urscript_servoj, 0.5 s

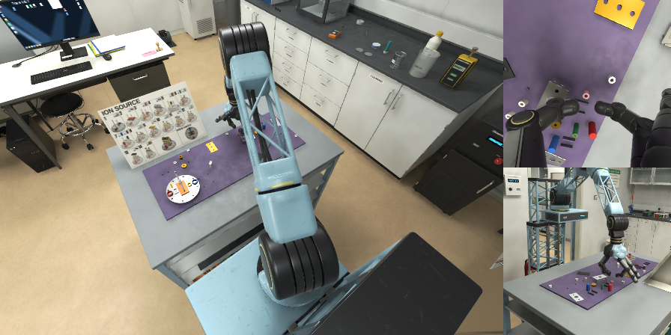R joints 21 58 -4 79 5 43 -40, 787 -316 55, 0 0 -100, 97 23 0, 23, tips 0 -24 158, 30 124 157, 0 22 160, -30 124 157. Torso joints 631. Base. Camera 0 159 914, 49 -36 -80, -59 -81 0
servoj([0.3648, 1.0127, -0.0746, 1.3781, 0.0948, 0.7555, -0.7012])
rq_move(216)
set_thumb([0.000, -0.024, 0.158])
set_index([0.030, 0.124, 0.157])
set_middle([0.000, 0.022, 0.160])
set_ring([-0.030, 0.124, 0.157])
set_torso([0.631])
set_base([0.000, 0.000, 0.0000])

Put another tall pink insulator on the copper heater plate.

servoj([0.3076, 1.0195, -0.1663, 1.3744, 0.1970, 0.7672, -0.3785])
set_thumb([0.000, -0.024, 0.157])
set_middle([0.000, 0.022, 0.161])
set_base([0.000, 0.000, -0.0001])
